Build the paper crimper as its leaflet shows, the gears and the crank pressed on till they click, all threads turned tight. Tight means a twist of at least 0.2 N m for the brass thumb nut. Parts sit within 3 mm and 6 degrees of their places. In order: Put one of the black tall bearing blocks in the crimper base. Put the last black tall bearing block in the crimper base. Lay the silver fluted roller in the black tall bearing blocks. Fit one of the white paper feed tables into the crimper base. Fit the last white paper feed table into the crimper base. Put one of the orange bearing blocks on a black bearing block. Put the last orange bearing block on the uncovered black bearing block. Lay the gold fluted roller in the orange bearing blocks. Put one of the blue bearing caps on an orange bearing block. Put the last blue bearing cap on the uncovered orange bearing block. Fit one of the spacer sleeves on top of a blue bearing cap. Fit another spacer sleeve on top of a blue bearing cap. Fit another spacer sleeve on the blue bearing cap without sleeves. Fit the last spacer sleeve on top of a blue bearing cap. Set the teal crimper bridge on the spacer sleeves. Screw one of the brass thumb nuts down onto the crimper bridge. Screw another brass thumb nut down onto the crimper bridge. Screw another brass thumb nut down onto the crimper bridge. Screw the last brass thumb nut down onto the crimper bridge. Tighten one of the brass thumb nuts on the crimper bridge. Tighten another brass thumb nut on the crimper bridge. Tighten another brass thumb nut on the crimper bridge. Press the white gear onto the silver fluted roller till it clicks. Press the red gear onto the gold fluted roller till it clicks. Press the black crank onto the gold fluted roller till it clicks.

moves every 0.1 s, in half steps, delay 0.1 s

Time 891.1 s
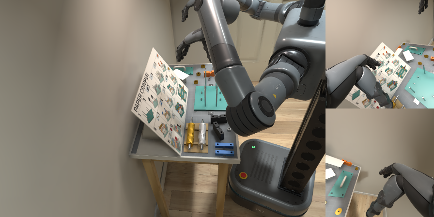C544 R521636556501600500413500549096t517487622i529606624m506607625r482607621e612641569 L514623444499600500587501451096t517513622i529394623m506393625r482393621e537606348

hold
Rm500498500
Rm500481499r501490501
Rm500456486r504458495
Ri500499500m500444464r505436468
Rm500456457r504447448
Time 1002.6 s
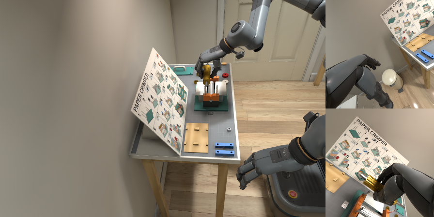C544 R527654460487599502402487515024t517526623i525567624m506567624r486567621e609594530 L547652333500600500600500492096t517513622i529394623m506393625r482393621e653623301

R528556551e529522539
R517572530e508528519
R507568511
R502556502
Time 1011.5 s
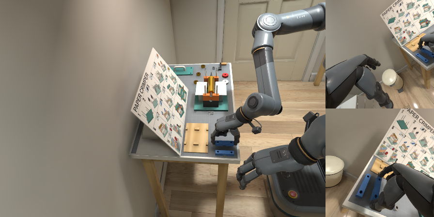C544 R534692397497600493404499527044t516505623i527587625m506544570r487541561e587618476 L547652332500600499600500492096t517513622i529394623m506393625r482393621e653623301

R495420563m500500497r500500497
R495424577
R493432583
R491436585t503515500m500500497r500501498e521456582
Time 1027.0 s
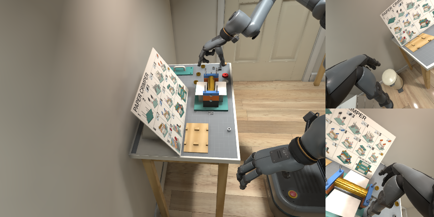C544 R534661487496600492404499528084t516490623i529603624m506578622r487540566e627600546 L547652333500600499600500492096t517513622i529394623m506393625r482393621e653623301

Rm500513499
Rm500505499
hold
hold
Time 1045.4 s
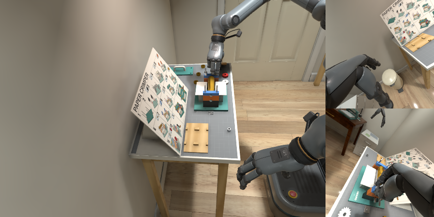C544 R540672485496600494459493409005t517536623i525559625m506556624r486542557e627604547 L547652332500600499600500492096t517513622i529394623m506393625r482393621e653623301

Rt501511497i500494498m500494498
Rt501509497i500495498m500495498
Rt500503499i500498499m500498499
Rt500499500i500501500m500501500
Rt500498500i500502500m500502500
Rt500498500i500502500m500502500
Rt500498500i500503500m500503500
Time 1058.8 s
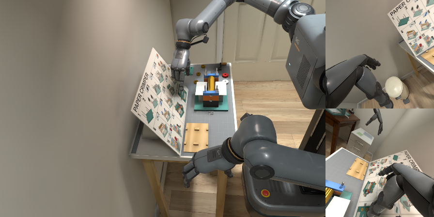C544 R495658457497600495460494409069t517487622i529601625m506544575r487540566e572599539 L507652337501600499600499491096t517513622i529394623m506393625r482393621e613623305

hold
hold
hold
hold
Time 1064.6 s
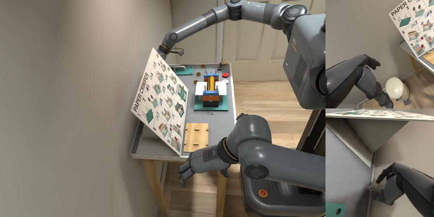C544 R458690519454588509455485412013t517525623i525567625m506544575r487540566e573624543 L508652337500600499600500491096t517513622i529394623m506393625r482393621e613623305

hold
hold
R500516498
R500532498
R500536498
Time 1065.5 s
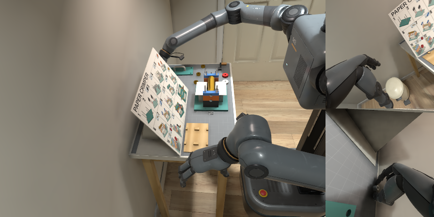C544 R458697519453588509455485412014t516525623i525567625m506544575r487540566e572628542 L508652337500600499600500491096t517513622i529394623m506393625r482393621e613623305

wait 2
R500502500t501503500i500498500
Rt501505500i500496500
Ri500496500
Rt501505500i500495500
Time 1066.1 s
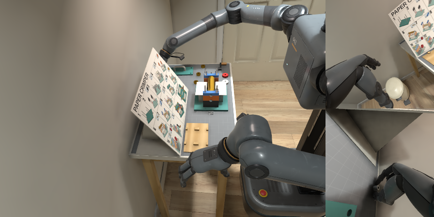C544 R458697519454588509455485412010t516528623i525565625m506544575r487540566e572628542 L508652337500600499600500491096t517513622i529394623m506393625r482393621e613623305

Rt501504500i500495500
Rt501504500i500495500
Rt501504500i500495500
Rt501504500i500495500
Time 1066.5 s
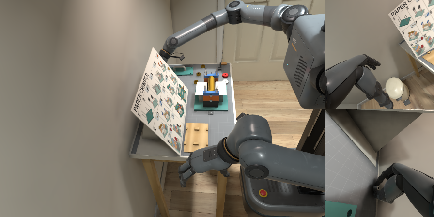C544 R458697519454588509455485412004t516531624i525560625m506544575r487540566e572628542 L508652337500600499600500491096t517513622i529394623m506393625r482393621e613623305

Rt501502499i500498499
Rt501507498i499494497m500500498r500500499
Rt502512496i499489495m500500497r500500497
Rt501509497i499492497
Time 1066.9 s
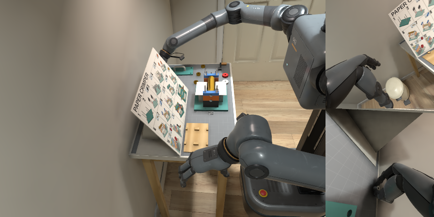C544 R458697519454588509455485412002t516532623i524558624m506544574r487540566e572628542 L508652337500600499600500491096t517513622i529394623m506393625r482393621e613623305

R500496500t502505499i500496499m500500497r500500497
R504474502500498500500m500500497r500500497
R510446503500494500500m500500497
R526422501500484500500m500500497r500500497e523462522
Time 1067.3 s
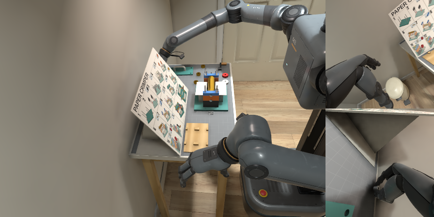C544 R459694519454588508456485411002t516533623i524558625m506544570r487540562e573627543 L508652337500600499600500491096t517513622i529394623m506393625r482393621e613623305

R542408497500474500500m500500497e533458524
R555408488500468500500r500501498e541464528
R562412475498468500500t501507498i499493498m500500498r500501498e539464526
R566420462498468500500t501508498i499492497m500501498
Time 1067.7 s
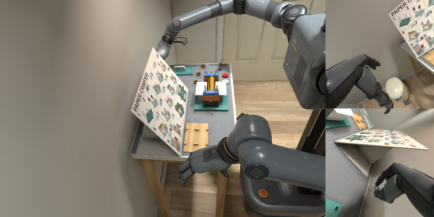C544 R468675517452588500474485405002t516533623i524558625m506544567r487541559e579619548 L508652337500600499600500491096t517513622i529394623m506393625r482393621e613623305

R569428452500466500500t502510497i499491496m500501498r500501498
R570438442500466498500t503511497i499490496m500501498
R569444434500466498500t503512496i499490496
R569454430500466498500m500500499r500501499
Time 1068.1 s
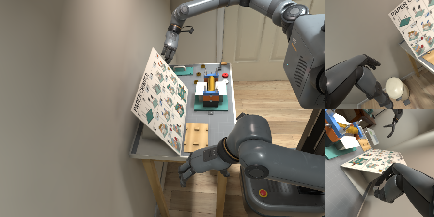C544 R483660505454588488497485401001t515533623i524557624m506545564r487542557e588612552 L508652337500600499600500491096t517513622i529394623m506393625r482393621e613623305

R570462426500468498500e517480504
R569470420500468498500e508484501
R569476418500466500500e504488500
R569484414498466500500t504509498i499491497
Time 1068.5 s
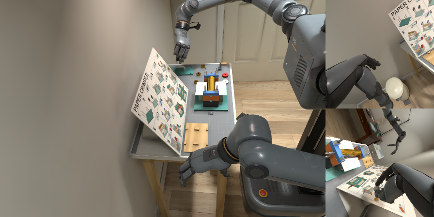C544 R498652489458588478521486403001t515534623i524557624m506545564r486543557e591608554 L508652337500600499600500491096t517513622i529394623m506393625r482393621e613623305

R567490414498468498500t504510497i499490496
R565498412500468498500t504509498i499491497
R560506411500468500500t503508498i499492497
R557518413500468500500t503504499i500496499e468508485
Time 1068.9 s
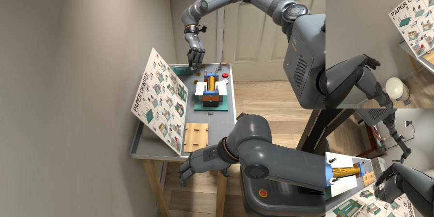C544 R512651469464588468543485411001t516533623i524557624m506545564r486543557e590608553 L508652337500600499600500491096t517513622i529394623m506393625r482393621e613623305

R552530422500470498500m500500501r500500501e464510482
R536540444498476498500r500499501e470514485
R519544470498484500500e477518489
R507528489500492500500e487518495
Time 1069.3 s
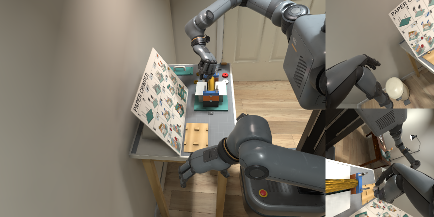C544 R522659454472588461561485422002t517533623i525558625m506545565r487542558e582611549 L508652336500600499600500491096t517513622i529394623m506393625r482393621e613623305

Re496508498
hold
hold
hold
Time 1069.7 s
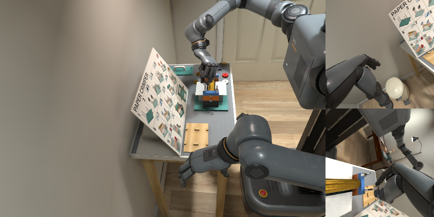C544 R522660454473588461562485423002t517533623i525558625m506545565r487542558e581612549 L508652337500600499600500491096t517513622i529394623m506393625r482393621e613623305

R500500500
R500502502
R500506502502500498500
R500510502502500496500
R500510500
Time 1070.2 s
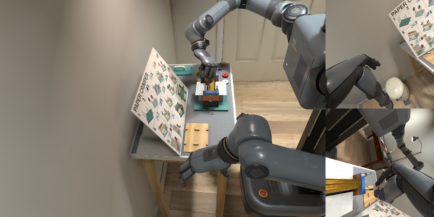C544 R522662454474589462561485422002t517533623i525558625m506545565r487542558e581613549 L508652337500600499600500491096t517513622i529394623m506393625r482393621e613623305

R500510502t500505499m500500501r500500501
R500508502
R500506500
R500504500
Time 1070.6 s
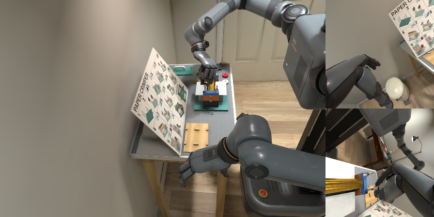C544 R522663454474589462561484422002t516533623i525558625m506545565r487542558e581613549 L508652337500600499600500491096t517513622i529394623m506393625r482393621e613623305

hold
hold
hold
R500516500
R500530500498500498500
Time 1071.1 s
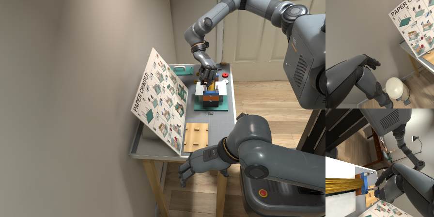C544 R522664454474589462561484422002t516533623i524558625m506545566r487542559e581614549 L508652337500600499600500491096t517513622i529394623m506393625r482393621e613623305

R500532500
R500526500
R500520500
R500514500
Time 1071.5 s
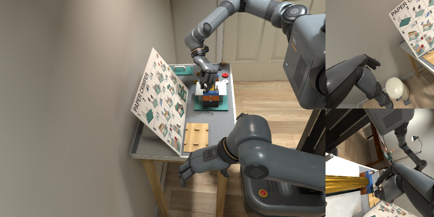C544 R522670454475589461561483423002t516533623i525558625m506545566r487542559e580617549 L508652337500600499600500491096t517513622i529394623m506393625r482393621e613623305

R500508502
hold
hold
hold
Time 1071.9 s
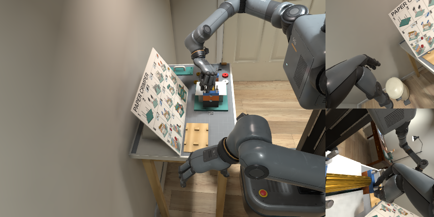C544 R522672454475589461561483423002t516533623i525558625m506545566r487542559e580618549 L508652337500600499600500491096t517513622i529394623m506393625r482393621e613623305

hold
hold
hold
Rt501502499i500498499
